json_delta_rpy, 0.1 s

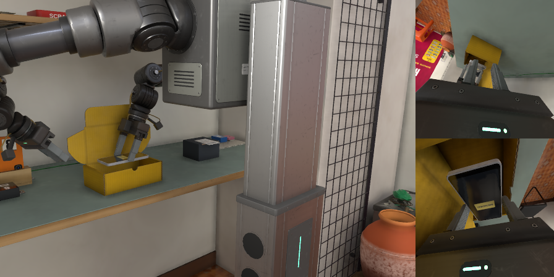R 446 97 100, 0 40 -91, -100 -1 0, 74. L 440 315 131, 1 -72 -70, 97 17 -16, 30. Base. Camera -597 725 415, 70 -68 -21, -69 -72 2

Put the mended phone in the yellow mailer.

{"right": {"position": {"x": 0.2, "y": 0.1, "z": -12.6}, "grip": 0.61}}
